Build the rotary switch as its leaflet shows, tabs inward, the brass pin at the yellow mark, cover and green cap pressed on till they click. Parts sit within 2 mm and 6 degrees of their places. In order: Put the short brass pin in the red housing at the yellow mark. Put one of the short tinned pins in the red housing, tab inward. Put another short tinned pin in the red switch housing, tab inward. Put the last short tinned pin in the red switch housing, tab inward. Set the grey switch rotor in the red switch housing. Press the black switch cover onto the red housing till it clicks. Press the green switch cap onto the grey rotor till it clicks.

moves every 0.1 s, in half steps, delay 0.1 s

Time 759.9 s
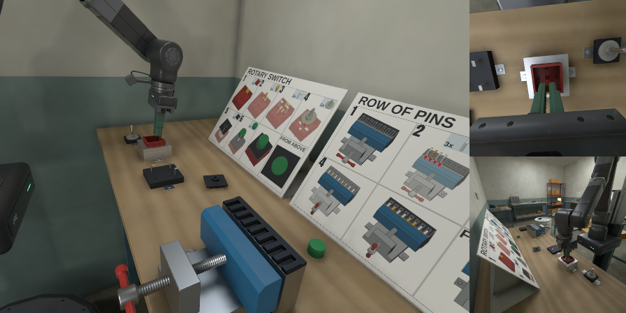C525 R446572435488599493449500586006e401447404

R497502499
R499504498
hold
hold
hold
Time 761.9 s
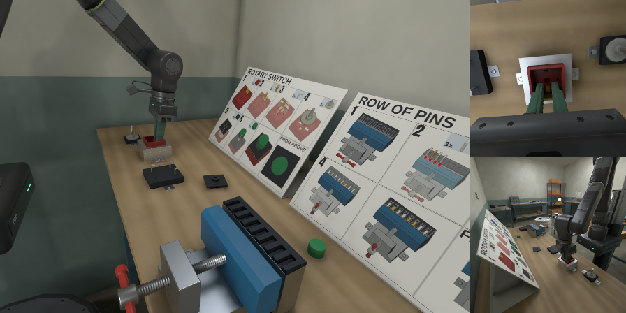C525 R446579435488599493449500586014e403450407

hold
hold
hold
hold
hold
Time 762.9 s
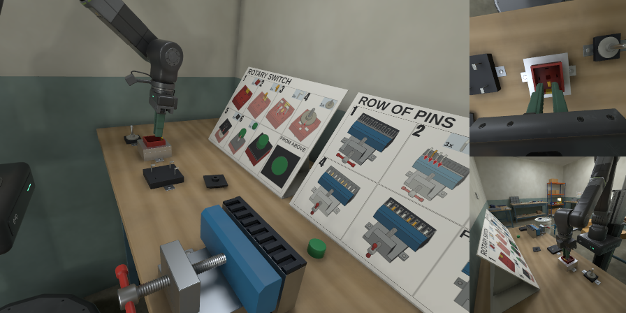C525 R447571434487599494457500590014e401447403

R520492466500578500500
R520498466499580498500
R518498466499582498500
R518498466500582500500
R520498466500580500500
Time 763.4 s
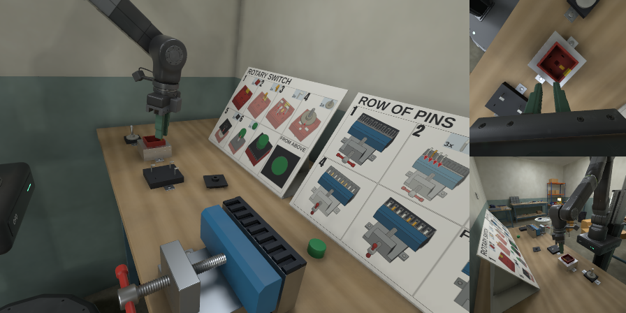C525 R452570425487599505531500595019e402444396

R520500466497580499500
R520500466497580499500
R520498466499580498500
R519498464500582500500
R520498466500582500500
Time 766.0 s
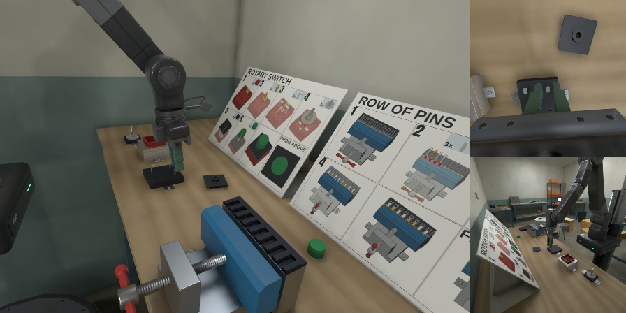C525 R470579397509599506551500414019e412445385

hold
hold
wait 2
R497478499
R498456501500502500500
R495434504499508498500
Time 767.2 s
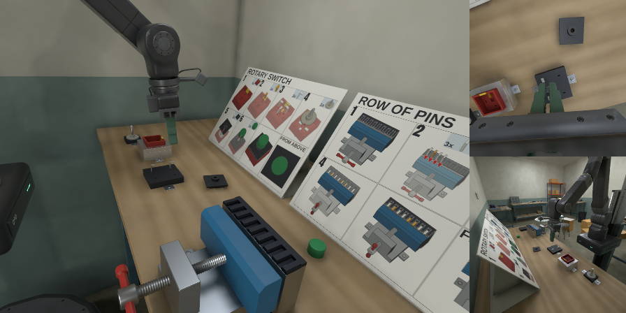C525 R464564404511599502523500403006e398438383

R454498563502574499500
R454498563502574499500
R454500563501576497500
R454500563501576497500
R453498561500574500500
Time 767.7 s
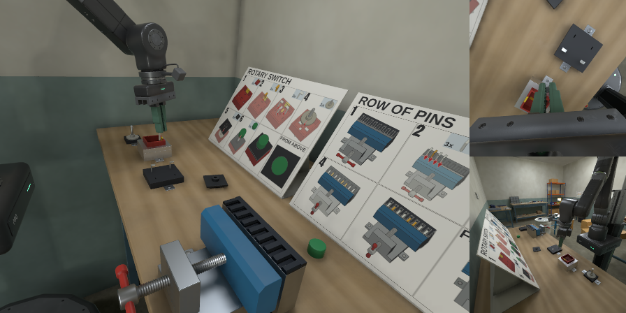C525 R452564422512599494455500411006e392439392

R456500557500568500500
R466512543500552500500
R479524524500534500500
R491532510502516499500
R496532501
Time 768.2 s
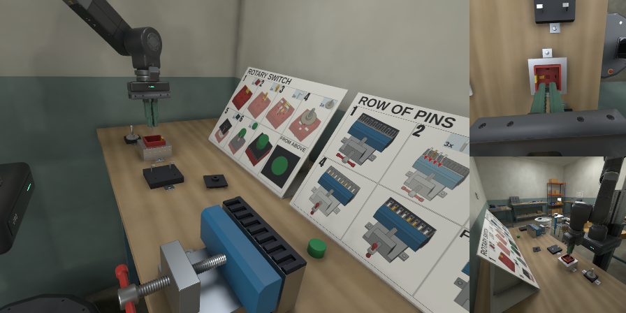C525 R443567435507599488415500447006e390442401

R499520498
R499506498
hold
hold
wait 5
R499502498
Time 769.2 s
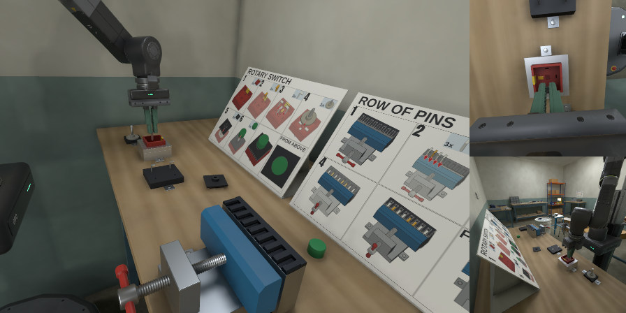C525 R442571436507599488414500449006e392443404

R499506498
R498506501
R497502503
R497500503
R496500501
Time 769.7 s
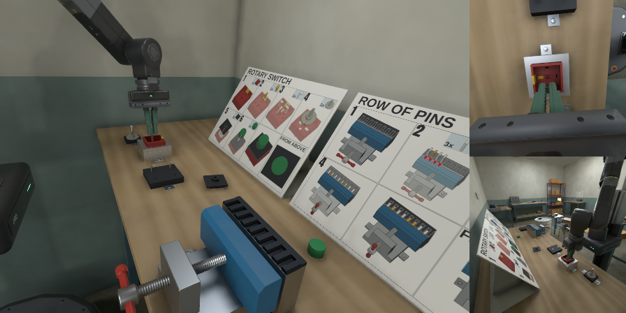C525 R442573436507599488414500449006e392444405

R497500499
R501502496
R501504496
R501506496
hold
hold
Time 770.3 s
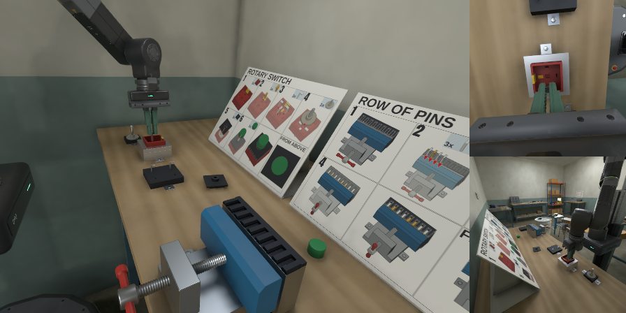C525 R442573437507599489414501449006e392444405

R499500498
R499494496
R499492496
R499494498
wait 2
R501502496
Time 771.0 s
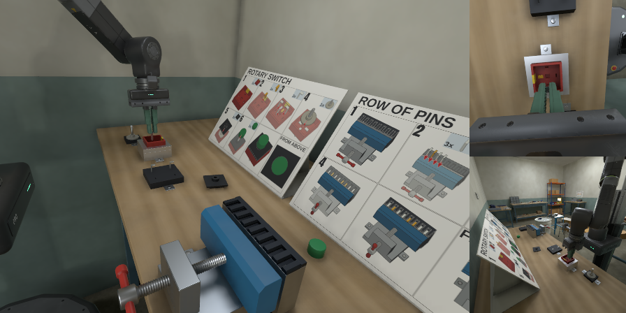C525 R442572436507599488414500449006e392444404

R502506495
R501504497
R496500501
R495500504
R497500503
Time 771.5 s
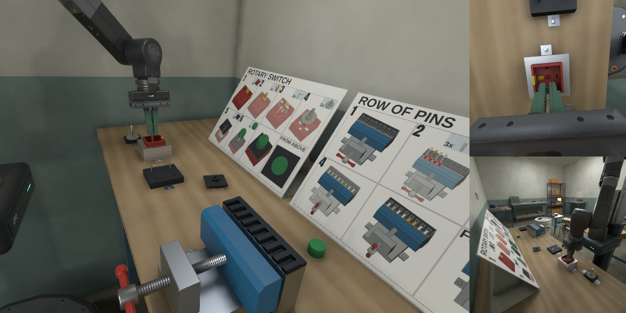C525 R442573436507599488414500449006e392444405

hold
R501502496
R501504496
R501508496
hold
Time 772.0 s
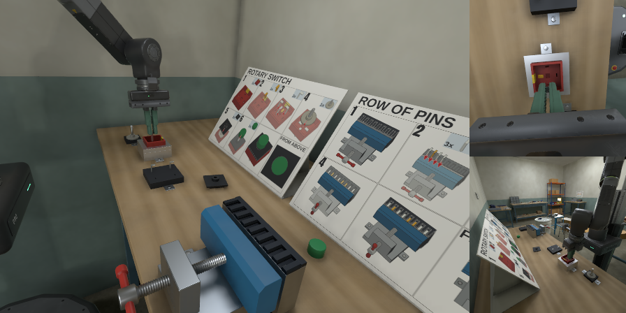C525 R442573437507599489414501449006e392444405

hold
R501500496
R501494496
hold
R499494498
hold
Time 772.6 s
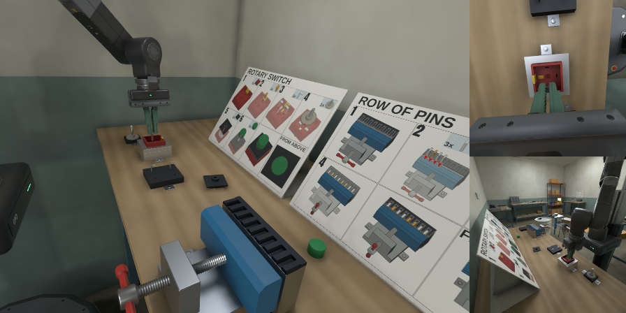C525 R442572436507599488414500449006e392444404

hold
R501502496
R500506494
R499504496
R496500501
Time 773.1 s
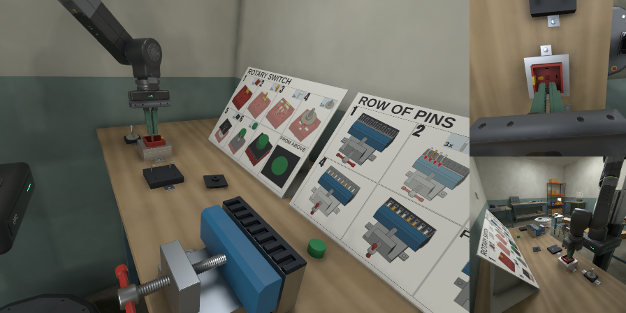C525 R442573436507599488414500449006e392444405

R496500506
hold
hold
R501502496
R501506496
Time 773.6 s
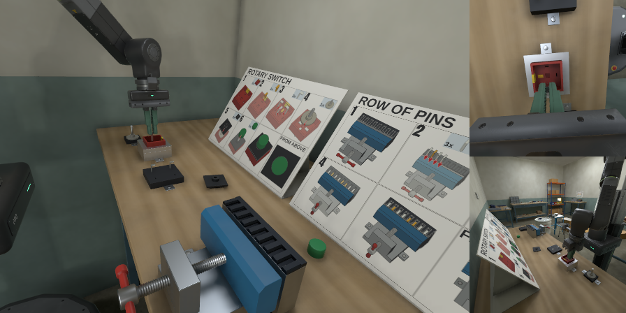C525 R442573437507599488414500449006e392444405

R501508496
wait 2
R501500496
R501494496
hold
R499494498
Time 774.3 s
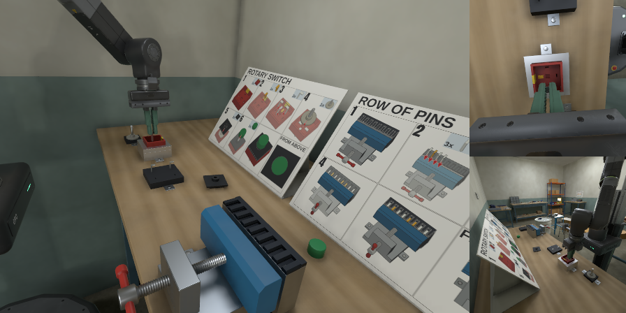C525 R442572437507599488414500449006e392444405

hold
hold
R499502496
R501506496
R501504496
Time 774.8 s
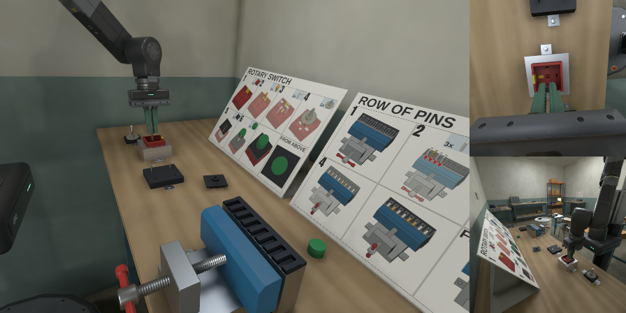C525 R442572436507599488414500449006e392444404

R501500496
R502500493
R502500493
hold
R497502499
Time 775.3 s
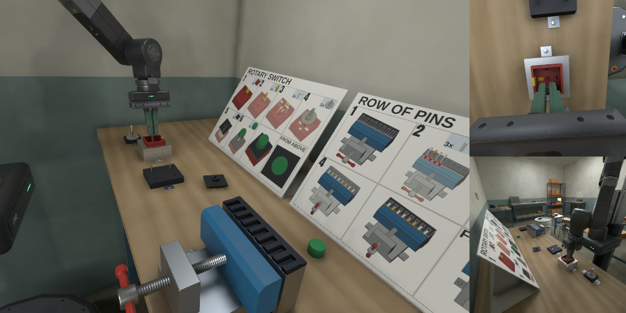C525 R443573436507599488414500449006e392444404

R498504501
R498504501
R499502498
hold
hold
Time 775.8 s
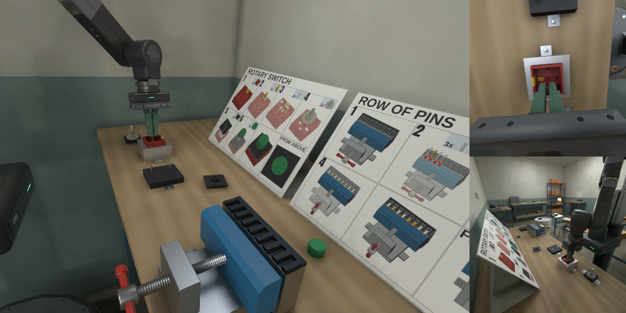C525 R443574436507599488414500449006e393444405

hold
R499508498
R499520498
R499524498
R499520498500502500510
R499512498500502500508
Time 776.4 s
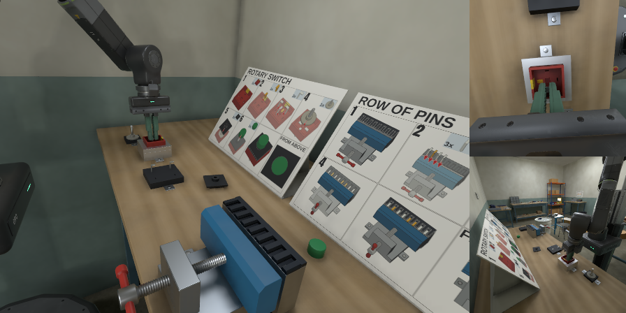C525 R443577436507599488414500449006e394446407

hold
hold
hold
hold
hold
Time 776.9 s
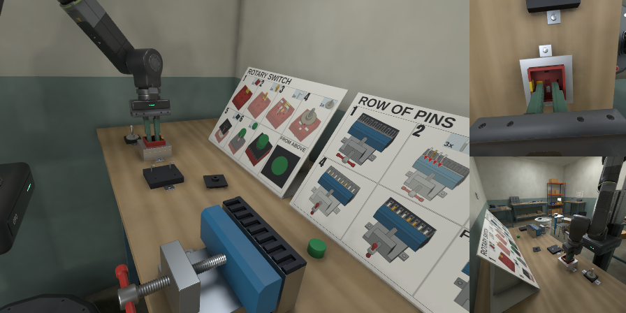C525 R443579436507599488414500449014e395447408

hold
R500466494500494500500
R502440487501484502505
R508450463503460501500
R518478441500434500500
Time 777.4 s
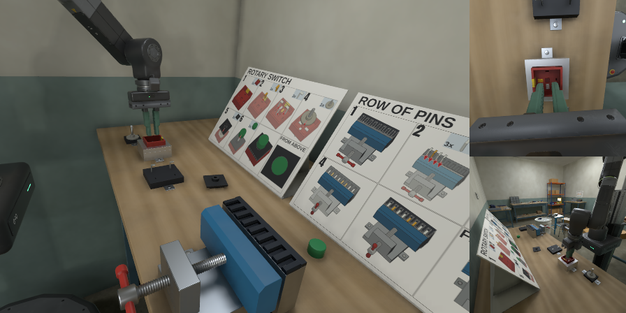C525 R443571434508599489419500441014e393444404

R523494433500420500500
R521498431501418502500
R521500431501418502500
R521498433500418500500
R519498432500418500500
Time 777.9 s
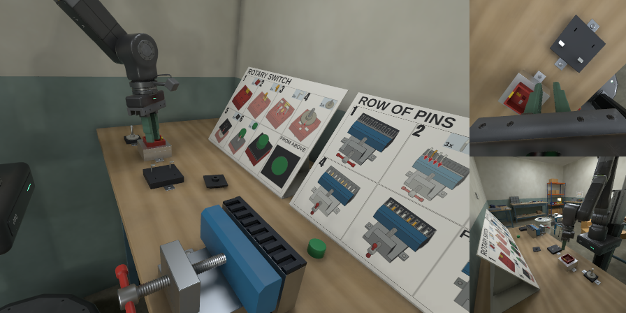C525 R449570416512599498481500402019e392439391

R517500433500418500500
R516504437498422501500
R515510446498432501500
R510524467498458501500
R502534487498484501500
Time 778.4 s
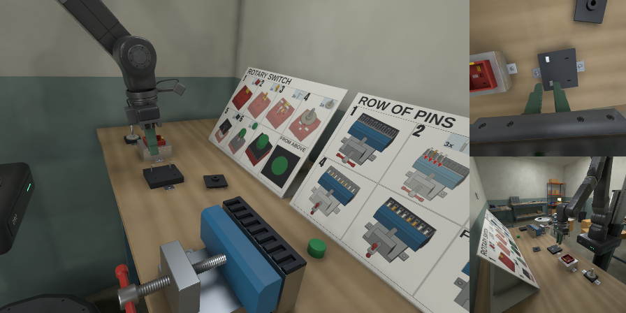C525 R453572399510599506548501412019e396437382

R499526496
hold
hold
hold
R498498501
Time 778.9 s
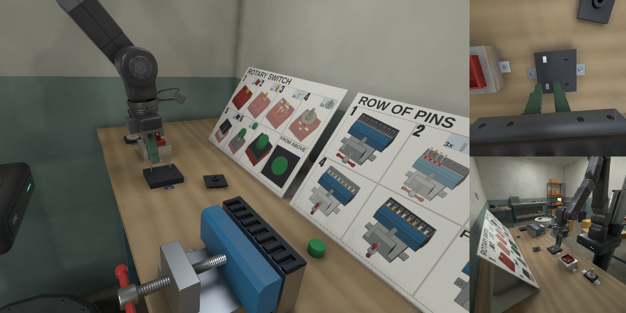C525 R454576399509599505551500414019e400439384

hold
R499498503
hold
hold
R497500499
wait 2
R499506498
R499512498
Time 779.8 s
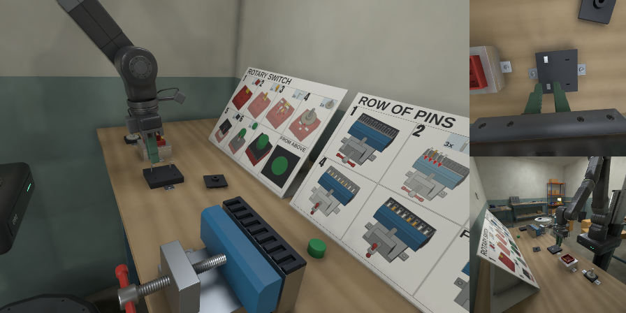C525 R453576399509599505551500414019e400439384

R500514500
R498514501
R497508499
hold
hold
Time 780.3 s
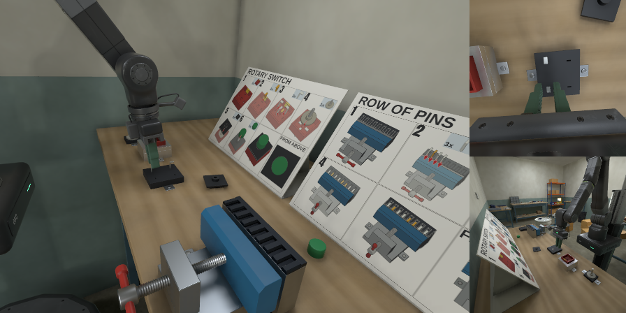C525 R453579399509599505551500414019e403441386

R497500499500500500482
hold
hold
R500498500
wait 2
R500480500
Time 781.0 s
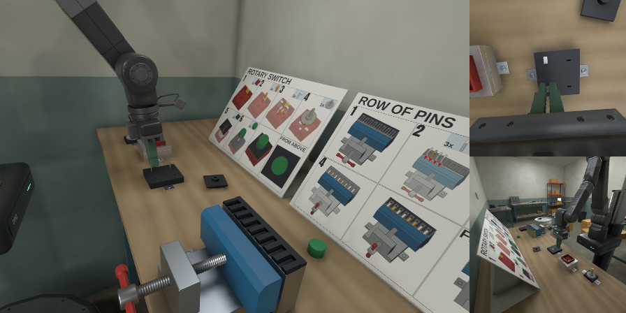C525 R453580399509599505551500414006e403441386

R500456500
R497434503502494499500
R495426510502482499500
R491448529500460500500
R486476545500438500500
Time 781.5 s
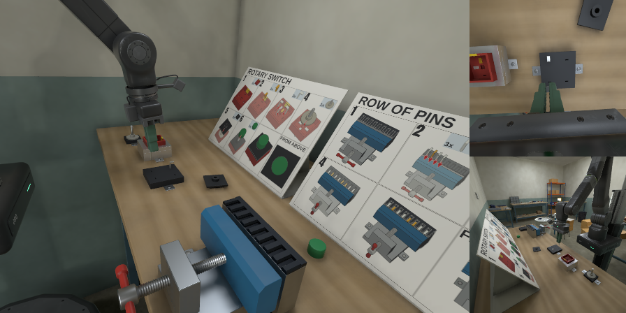C525 R453567400509599507556500417006e393436380

R487492553502428499500
R487498553502428499500
R486500551502428499500
R484500550502426499500
R484498552502426499500
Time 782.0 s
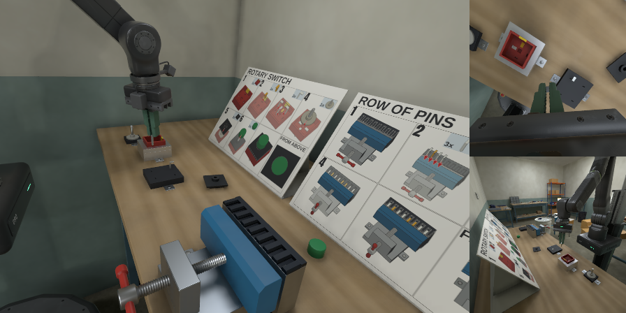C525 R450564414504599511595500468006e391436383

R484500552502428499500
R484500550503428501500
R485500548503430501500
R487512536502446499500
R491526522502464499500
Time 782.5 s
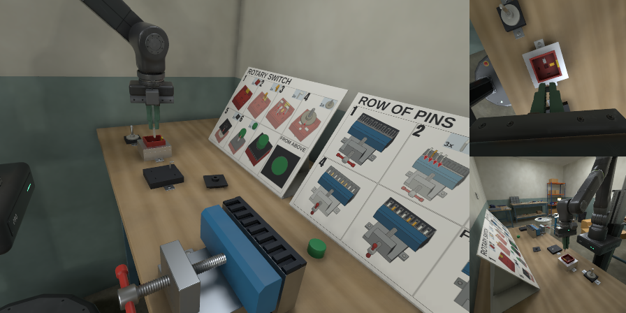C525 R446564428495599513594500535006e393438390

R497532510500482500500
R499532503500494500500
R497520499
hold
hold
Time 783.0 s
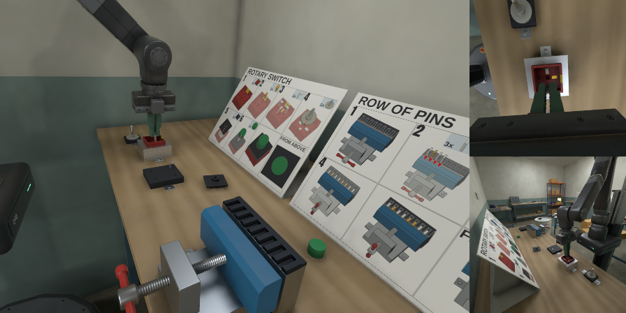C525 R445572432493599512586500551006e397442395

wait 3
R499500496
hold
hold
R499498498
hold
R500500500
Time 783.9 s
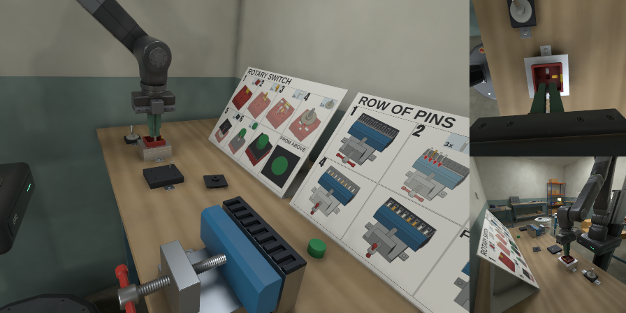C525 R445572431493599512586500551006e397442395

R498504501
R496506501
R499504496
hold
R502500493
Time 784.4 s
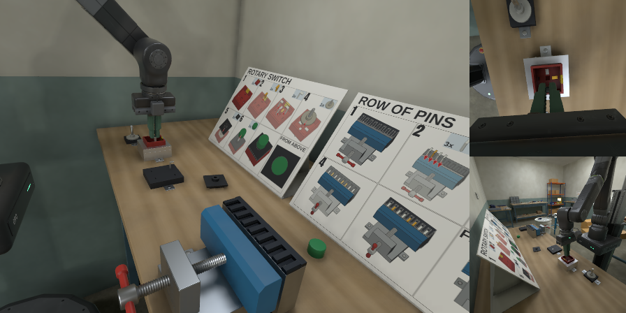C525 R445573431493599512586500551006e398442396

hold
R499500498
R497502499
R497504499
R499504498
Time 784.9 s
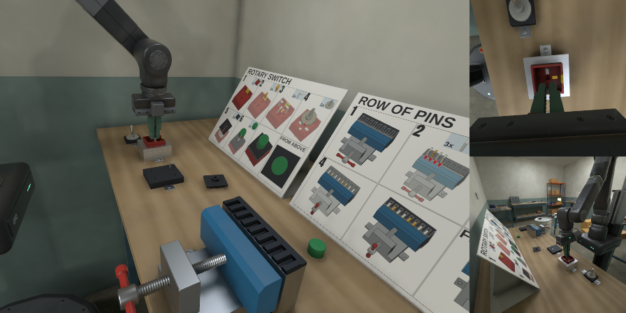C525 R445573431493599512586500551006e398442396

hold
hold
hold
R499508498
R499518498
R499524498
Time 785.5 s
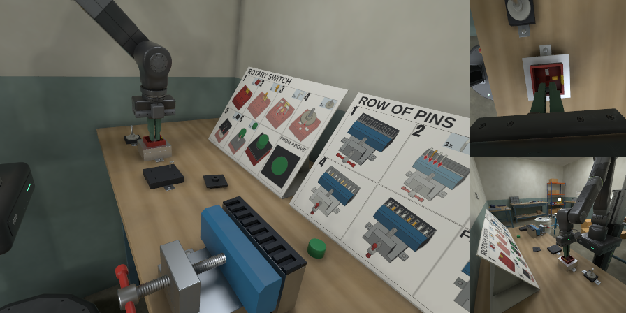C525 R445575431493599512586500551006e399443397

R497522499500500500510
R497512499500500500508
hold
hold
hold
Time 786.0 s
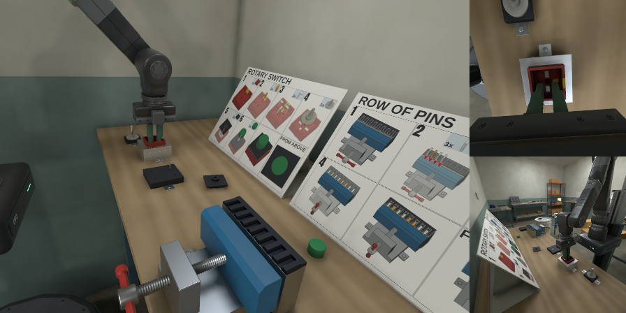C525 R445579431493599512586500551014e401445399

hold
hold
hold
R501468496500504500500
R505440490500514500505
R517450475500542500500
